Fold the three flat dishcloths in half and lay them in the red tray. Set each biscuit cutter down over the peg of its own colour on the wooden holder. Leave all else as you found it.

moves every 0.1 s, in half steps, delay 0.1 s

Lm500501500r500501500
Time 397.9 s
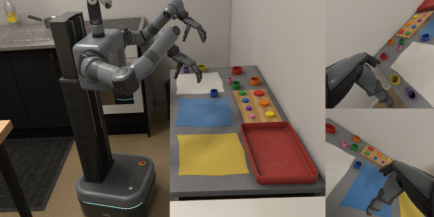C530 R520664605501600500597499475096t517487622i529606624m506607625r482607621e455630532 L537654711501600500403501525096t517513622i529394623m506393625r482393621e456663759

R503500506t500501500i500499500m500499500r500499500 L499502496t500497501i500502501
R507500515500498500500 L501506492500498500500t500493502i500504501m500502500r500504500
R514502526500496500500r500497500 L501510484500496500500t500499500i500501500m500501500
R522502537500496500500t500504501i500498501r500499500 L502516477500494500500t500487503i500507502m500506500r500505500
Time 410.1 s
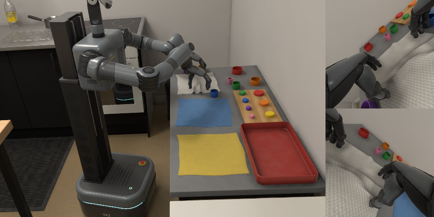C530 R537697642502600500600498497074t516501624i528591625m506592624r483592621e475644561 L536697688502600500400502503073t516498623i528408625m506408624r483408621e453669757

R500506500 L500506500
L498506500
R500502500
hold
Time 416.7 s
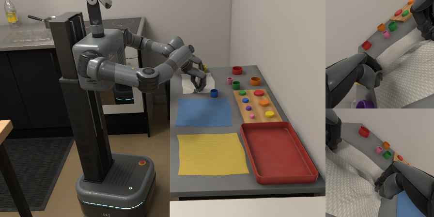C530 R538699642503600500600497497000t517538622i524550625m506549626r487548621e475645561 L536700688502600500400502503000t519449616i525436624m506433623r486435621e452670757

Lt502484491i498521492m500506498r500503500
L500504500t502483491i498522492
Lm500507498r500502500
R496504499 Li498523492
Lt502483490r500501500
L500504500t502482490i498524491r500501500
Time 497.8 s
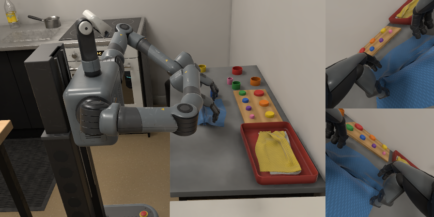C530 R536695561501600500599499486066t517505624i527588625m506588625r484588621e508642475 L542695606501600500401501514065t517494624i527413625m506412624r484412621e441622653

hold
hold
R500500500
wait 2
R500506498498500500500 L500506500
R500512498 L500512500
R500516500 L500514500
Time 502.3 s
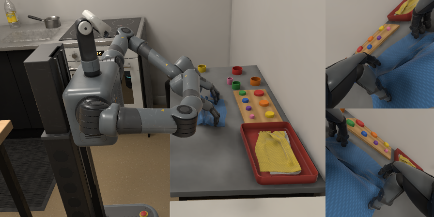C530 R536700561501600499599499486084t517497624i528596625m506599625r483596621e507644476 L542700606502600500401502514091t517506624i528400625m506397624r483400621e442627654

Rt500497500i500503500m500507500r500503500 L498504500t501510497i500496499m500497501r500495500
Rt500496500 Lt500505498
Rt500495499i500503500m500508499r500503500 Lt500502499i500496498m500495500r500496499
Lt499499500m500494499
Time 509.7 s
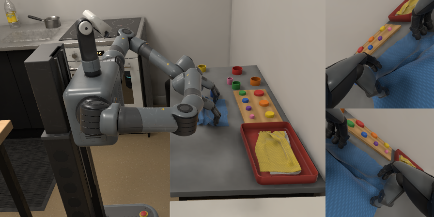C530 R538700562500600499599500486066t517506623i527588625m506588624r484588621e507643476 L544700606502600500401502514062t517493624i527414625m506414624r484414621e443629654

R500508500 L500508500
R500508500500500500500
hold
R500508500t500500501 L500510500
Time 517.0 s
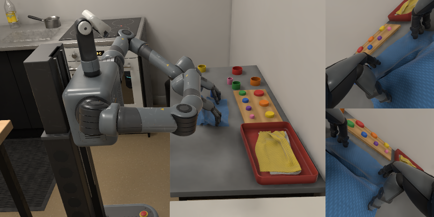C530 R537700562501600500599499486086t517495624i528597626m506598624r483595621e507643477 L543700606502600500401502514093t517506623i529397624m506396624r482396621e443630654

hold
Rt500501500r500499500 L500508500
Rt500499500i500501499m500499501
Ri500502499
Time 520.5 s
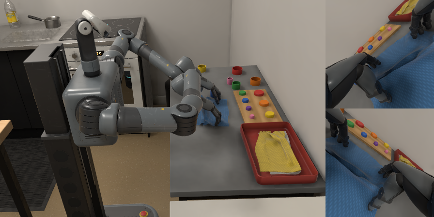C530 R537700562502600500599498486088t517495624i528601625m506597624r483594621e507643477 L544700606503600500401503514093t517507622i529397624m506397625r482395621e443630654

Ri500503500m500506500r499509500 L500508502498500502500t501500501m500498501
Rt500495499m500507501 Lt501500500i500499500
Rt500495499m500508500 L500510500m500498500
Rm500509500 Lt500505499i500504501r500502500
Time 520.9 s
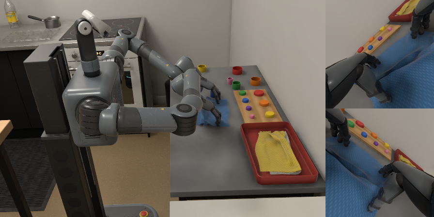C530 R537700562502600500599498486094t516491623i529603624m506599625r482603621e507643477 L543700606503600500401503514094t518506622i529395624m506396625r482394621e442630654

R504510499t501496499 Lt499501501i499509503m500501500r501507500
Rm500509499 Lt500489502i499515503m500505500r501508500
Rm500510499 Lt500481503i499516503m500507501
Rt500501500m500511499 L500512502t500485502i499512500m500510500r500504500
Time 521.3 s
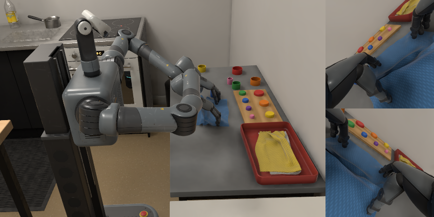C530 R537700562502600500599498486096t517488622i529603624m506603624r482603621e507643477 L543700606503600500401503514083t517502624i528408627m506399625r483402621e443630654

L500512502t500489503i499509499m500508500r501507500
Rt500501500i500501499m500509499r500502500 L500512502t500493502i500505499m500505500r500505500
R506510499i500501500 Lt500501500i501494500m500497500r500498500
Rm500506500 Lt500510498i502483499m500490500r499491500
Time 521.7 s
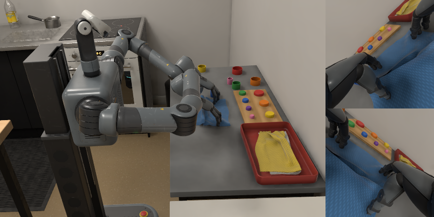C530 R537700562502600500599498486096t517488622i529605624m506608624r482605621e507643477 L543700606502600500401502514076t517500625i527410626m506404625r483405621e443630654

Lt500513497i502481498m500488500r499487500
Rt500502501m500504500 L502512502t500515496i502485496m500488499r499490500
Lt500513496i501494498m500487499
Rm500503500 Li500498499m500486498
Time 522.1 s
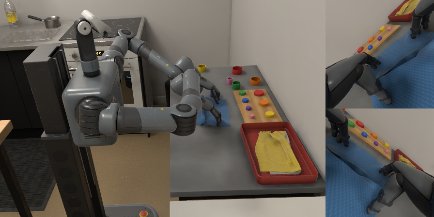C530 R537700562502600500599498486096t517488622i529604624m506608625r482605621e507643477 L543700606503600500401503514096t517514622i529394624m506399625r482394621e442629654

Ri500499500m500502500r500498500 Lt500501500m500487499
Rt500508502i500494501m500497500r501494500 Lt500497501m500490498
Rt500515504i499491503m500494501 Lm500493499
Rt500513503i500494502r500495500 L502510502t500497501m500496499
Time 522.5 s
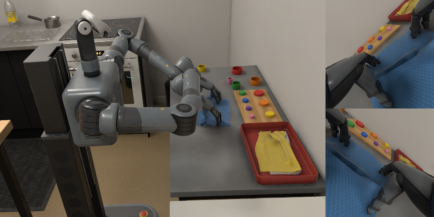C530 R537700562502600500599498486094t517492623i528599626m506606625r483600621e507643477 L543701606503600500401503514096t517515621i529394623m506388624r482393621e442630654

Rt500512503m500493501 Lt500497501i500499499m500501500r500501500
Rt500505501i500497500r500496500 Lt500492503i500501501m500505501r500504500
Rt500502501i500498500m500495500 Lt500487503i500504501m500507501
R502510500t500501500i500499499m500496500 L502510502t500482505i500507503m500509502
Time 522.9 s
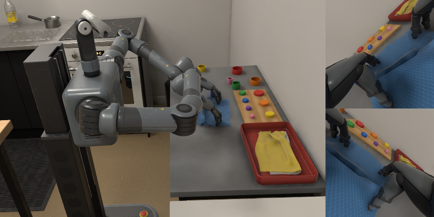C530 R537700562502600500599498486091t517494624i528598626m506604624r483596621e507643477 L543701606503600500401503514096t517515621i529394623m506389623r482397621e442630654

Rt500501500i500500499m500497500 Lt500482505i500507503m500510502r500503500
Rt501500500 Lt500482505i500507503m500510502
Rt500499500i500501500 Lt501469504i499515503m500515501r500504500
Rr500499500 Lt501469504i499514503
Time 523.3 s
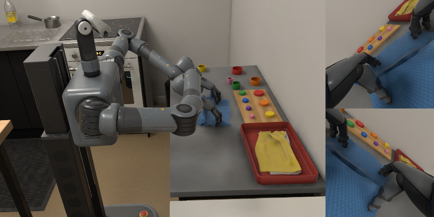C530 R537700562501600500599499486091t517494624i528598625m506604624r483596621e507643477 L543700606502600500401502514084t516503625i528406627m506399625r483400621e443630654

Rm500496501r500498500 Lt501480503i500507502m500508501
L502516502t501491501i500499499m500502500r500504500
Lt501497500i501497499
Lt501500500i501496499m500499500
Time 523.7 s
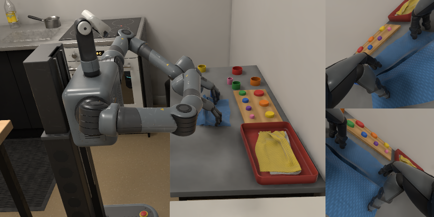C530 R537700562501600500599499486091t517494624i528598625m506604624r483594621e507643477 L543700606502600500401502514076t515498625i528408627m506404625r483404621e443630654

Lr500502500
Lt501500500i501496499
R500504500t500498499i500502499m500498500r500503500 L500510502t501504499i501494498m500496500r500498500
R500496500t500496499i501506499m500501500r499508500 L500502502t501511497i501489497m500490499r499491499
R502488500t500494498i501508498m500503500r499509500 L502494500t501515496i501487497m500487499r499486499
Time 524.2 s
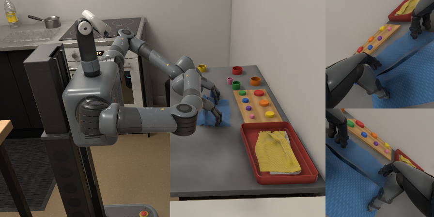C530 R537700562501600500599499486093t517492623i528600625m506603624r483597621e507643476 L543700606502600500401502514083t516501625i528401625m506402625r483403621e443629654

R502480500r499510500 L500484498t501515496m500488499
R500476498t500497499 L500474498500500500500m500494499
R498476498i500501500 L500474498
R500480500500500502500 L502478498t500501500
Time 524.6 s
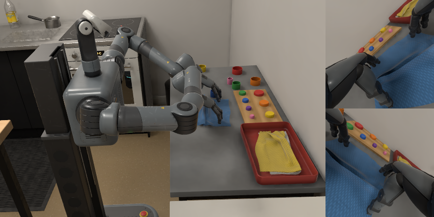C530 R538695562501600500599499486096t517487622i529607623m506607624r482607621e508641476 L544695606502600500401502514096t517515621i529392623m506390623r482391620e442626654

R502486500 L502484500
R502492500 L500492500
hold
hold
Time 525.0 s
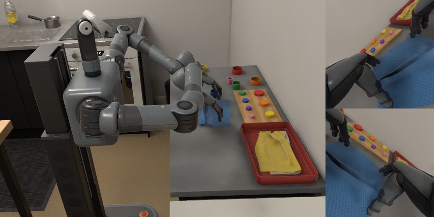C530 R538693562500600500599500486096t517487622i529606623m506607624r482607621e508640476 L544694606502600500401502514096t517515621i529392623m506390623r482391620e442624653

hold
Rt500504501i499495501m500494500r500495500 Lt500493502i499505502m500506501r501506501
R498502500t500510502i499489501m500488500r501489500 Lt500488503i499511502m500512501r501512501
Rt500511502m500487500r501489500 L500500500t500488502i499511502
Rt500513501i499490500m500487500r501489500 Lt500493501i499509500m500511500r501511500
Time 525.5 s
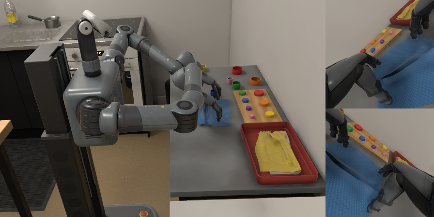C530 R538693562500600500599500486085t517495624i528596625m506596624r483597621e508640476 L544694606501600500401502514087t517505624i528402625m506400624r483402621e442624653

R500500500t500512500i499489500m500488500r501489500 Lt500493500i499509499m500512500r501511500
Rt500510499i499488500m500494500r501489500 Lt500490500i499511500m500512500r501511500
Rt500504500i499495500m500495500r500496500 L500500500t500494500i500501500m500501500r500505500
Rt500501500m500500501r500496500 Lt500489500i500505500m500503500r500505500
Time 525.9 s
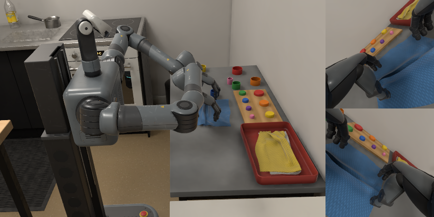C530 R538693562500600500599500486062t517507623i527584625m506586624r484586621e508640476 L544694606501600500401502514067t517496624i527412625m506412624r484413621e442624653

Rt500509500i500496500m500496500 Lt500499500i500502500m500502500r500501500
Rt500502500i500498500m500498500r500498500 Lt500496500i500505500m500505500r500502500
Rt500506500i500496500m500497499r500498500 Lt500492500i500505500
Rt500499500i500501500m500499500 Lt501477497i499512499m500506499
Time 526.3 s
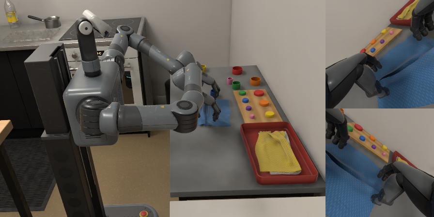C530 R538693562500600500599500486054t517512624i527582625m506583624r484584621e508640476 L544694606502600500401502514056t517488624i527417625m506415624r484415621e442624653

Rt500499500 Lt500497500i500502500m500501500
Ri500501500 Lt500506500i500497500
hold
hold
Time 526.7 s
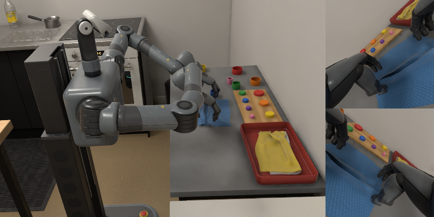C530 R538693562500600500599500486056t517511624i527583625m506583625r484583621e508640476 L544694606501600500401502514056t517489624i527417625m506416624r484415621e442624653

hold
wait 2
L500500502
R498502502
L500502502
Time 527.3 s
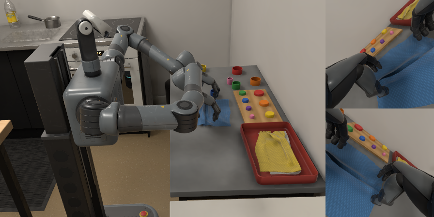C530 R537693562500600500599500486056t517511624i527583625m506583625r484583621e508640476 L544694606502600500401502514057t517490624i527416625m506416624r484415621e442624653

R498502502 L501502504
R498502502 L501502504500500502500
R498504502500500498500 L500502502
R498504500 L500502502
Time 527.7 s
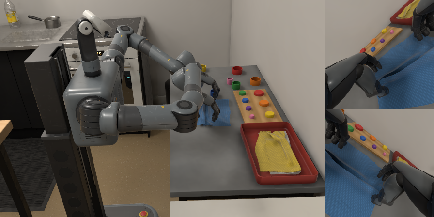C530 R537694563501600500599499486056t517511624i527583625m506583625r484583621e508640477 L544694607501600500401501514057t517490624i527416625m506416624r484415621e442625654

R498504500 L500502502
R500504500 L500502500
R500504500 L500504500
R500506500 L500504500
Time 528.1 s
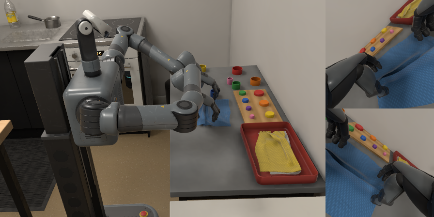C530 R537695563501600500599499486056t517511624i527583625m506583625r484583621e508640477 L544695607501600500401501514057t517490624i527416625m506416624r484415621e442625654

R500506500 L500504500
R500506500 L500506500
R500506498 L500506500
R500506498 L500506500
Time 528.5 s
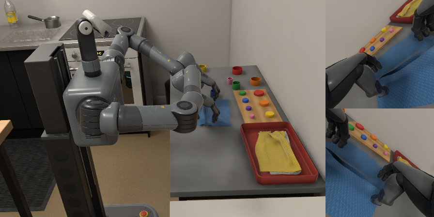C530 R537697563501600500599499486056t517511624i527583625m506583625r484583621e508641477 L544696607501600500401501514057t517490624i527416625m506416624r484415621e442626654

R500506500 L500508500
R500508500 L500508498
R500508500 L498508498
L498506500
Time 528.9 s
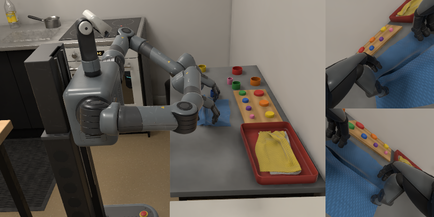C530 R537698563501600500599499486056t517511624i527583625m506583625r484583621e508642477 L544698607501600500401501514057t517490624i527416625m506416624r484415621e443628654

R498502500 L500504500
hold
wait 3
R500502500 L500502500
R500504500 L500504500
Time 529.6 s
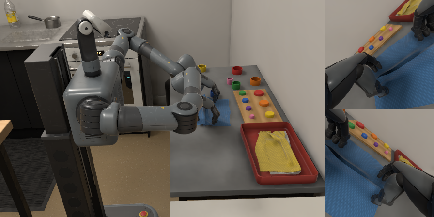C530 R537698563501600500599499486056t517511624i527583625m506583625r484583621e508642477 L544698607501600500401501514057t517490624i527416625m506416624r484415621e443628654

R500506500
L500504500
R500504498
R500504498 L498504498
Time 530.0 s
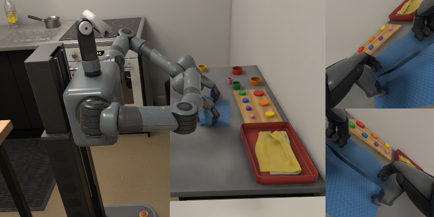C530 R537699563501600500599499486056t517511624i527583625m506583625r484583621e507642477 L544699607501600500401501514057t517490624i527416625m506416624r484415621e443629654

R500504500 L500504500
R500504500 L500504500
R500504500 L500502500
L500504500
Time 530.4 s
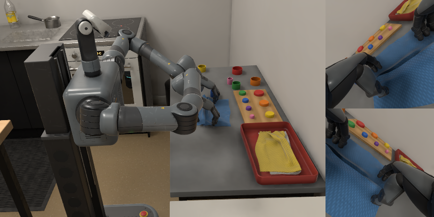C530 R537700563501600500599499486056t517511624i527583625m506583625r484583621e507642477 L544700607501600500401501514057t517490624i527416625m506416624r484415621e443630654

hold
L500504500
Rm500501500
Lm500500501
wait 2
Rt500505500i500495500m500495500r500495500 Lt500495500i500505500m500505500r500505500
R502504500500500502500
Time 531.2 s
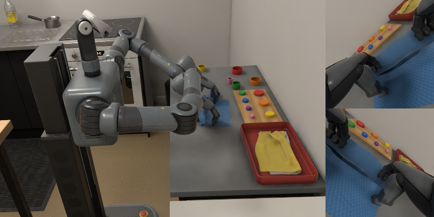C530 R537700563501600500599499486055t517511624i527582625m506583624r484582621e507642477 L544700607501600500401501514056t517490624i527417625m506417625r484416621e443630654

Ri500495500r500495500 Lr500505500
Rt500505500i500495500m500495500r500495500 Lt500496500i500505500m500505500r500505500
Rt500504500i500495500m500495500r500495500 Lt500496500i500505500m500505500r500505500
Rt500504500i500495500r501494500 Lm500505500r500505500
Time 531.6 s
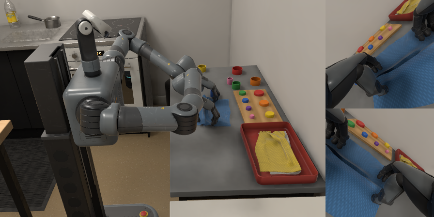C530 R537700563500600500599500486048t516514624i526577625m506580625r485576621e507642477 L544700607501600500401501514049t517486624i526422625m506418625r485422621e443630654

R498502500t500505500i500495500m500495500r501494500 Lt500496500i500505500m500505500r500506500
Ri500495500m500495500r501494500 Lt500496500i500505500m500505500r501506500
R498504500t500505500i500495500m500495500r501494500 Lt500496500i500505500m500505500r501506500
Rt500505500i500495500m500495500r501494500 Lt500496500i500505500m500505500r501506500
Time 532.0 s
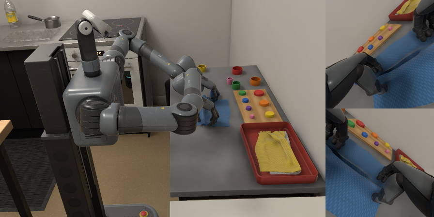C530 R537700563500600500599500486041t516517624i526572625m506575625r485569621e507642477 L544700607501600500401501514041t517482624i526428625m506421625r485429621e443630654

Rt500506500i499495500m500495500r501494499 L498504500t500495500i500505500m500506500r501506500
Ri499495500m500495500r501494499 Lt500495500i500505500r501506500
Rt500507500i499494500m500495500r501494500 Lt500495500i500505500m500506500r501506500
R502502500t501508500i499494500m500495500 Lt500495500i500505500m500506500r501506500
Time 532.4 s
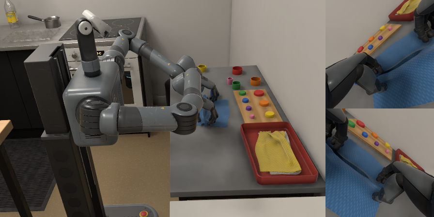C530 R537700563500600500599500486033t516519624i525567625m506569625r486561621e507642477 L544700607501600500401501514032t517477624i525434625m506424625r486437621e443630654

Ri499493500m500495500r500495500 Lt500495500i500505500m500501500r501506499
R500504500t501508499i499493499m500495500r501494500 Lt500495500i500505500m500501499r501506499
Rt500508499i499492499m500495500r501494500 Lt500495500i499505500r501506500
Rt500508499i499492499m500494500r500495500 Lt500494500i499506500
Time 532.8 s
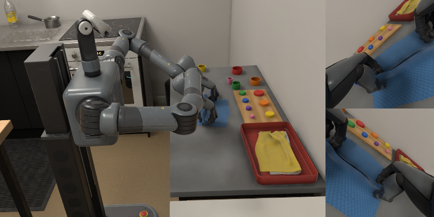C530 R537700563500600500599500486019t517526624i525561625m506563625r487555621e507642477 L544700607501600500401501514024t517473624i525439625m506425625r487444621e443630654

Ri499493500m500494500r501494500 Lt500493500i499506500r500505500
Rt500506500i499493500m500494500r501494500 L498504502t500493499i499508499r501506500
Rt500505500i499492499m500494499 Lt500494499i500503499r501506500
R498504498t500505500i499491498m500494499 Lt500494500
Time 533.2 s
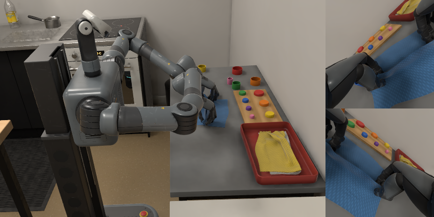C530 R537700563500600500599500486008t517532624i524555626m506557625r487548622e507642477 L544700607501600500401501514015t517466624i524443626m506426624r487450621e443630654

Rt500507500m500494500 L498504500
R500502500t500505500m500494500 Lt500496500
Rt500502499m500493499 Lt500494499
Rt500506498i500497499m500497498 Lt500493499
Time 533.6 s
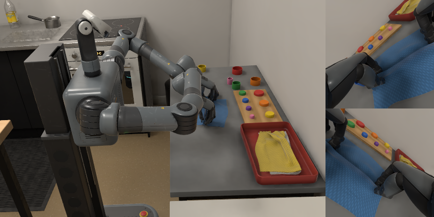C530 R537699563500600500599500486003t516533625i524551625m506554626r487548622e507642477 L544700607501600500401501514013t517463624i524442625m506426624r487452621e443630654

Rt502521493i499489496m500493496
Rt504535486i498482492m500490494 Lt500496499i500502499r500498500
Rt507543478i498476488m500487493 Lt502483493i499512496m500505499r499489500
Lt504470485i498520492m500509498
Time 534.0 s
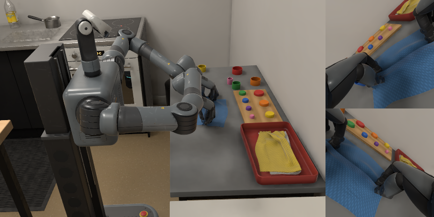C530 R537699563500600500599500486000t516535624i524551625m506553625r487548621e507642477 L544700607501600500401501514010t517460624i525441625m506426624r487451621e443630654

Rt507541478i498475487 Lt506463478i498526488m500512496
Rt507541478m500486493 Lm500508497
Lt507467481
hold
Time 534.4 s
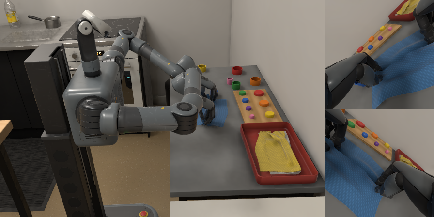C530 R537699563500600500599500486000t515536624i524551625m506552626r487548621e507642477 L544700607501600500401501514000t515453621i525441626m506433622r486441621e443630654

Lt507469481m500505499
R500502498 L500500502t507469481r500501499
R500500498 L500498502
L501498504
Li498527488
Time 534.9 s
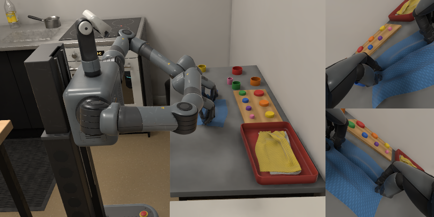C530 R537699563500600500599500486000t515537624i524551625m506552625r487548621e507642477 L544700606501600499401501514000t514451621i525441626m506433623r486442621e443629654

hold
hold
Lm500506498
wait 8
R499496496 L500494502
R500492498 L500488502
R502488498 L500484502t509470482
